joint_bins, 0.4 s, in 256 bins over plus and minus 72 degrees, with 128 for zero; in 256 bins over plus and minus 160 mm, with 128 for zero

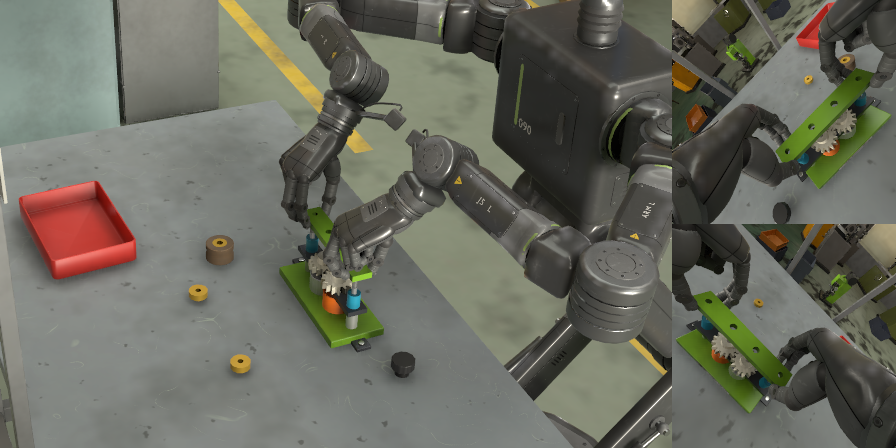R joints 93 44 -90 126 56 -72 72, 433 -81 123, 0 7 -100, 96 28 2, 27, tips 16 23 124, 25 68 126, 6 63 125, -10 43 56, -22 42 51. L joints 88 42 -84 125 55 -75 70, 434 71 125, -1 -7 -100, -95 30 -1, 27, tips 16 -23 124, 23 -68 126, 7 -63 125, -10 -43 56, -22 -42 51. Torso joints 286. Base. Camera 1080 1219 1106, -39 -73 -57, -90 43 6

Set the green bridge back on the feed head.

126 128 127 127 125 129 128 33 128 128 128 128 128 128 128 128 128 128 128 128 128 128 128 126 128 127 128 124 129 130 34 128 128 128 128 128 128 128 128 128 128 128 128 128 128 128 128 128 128 128
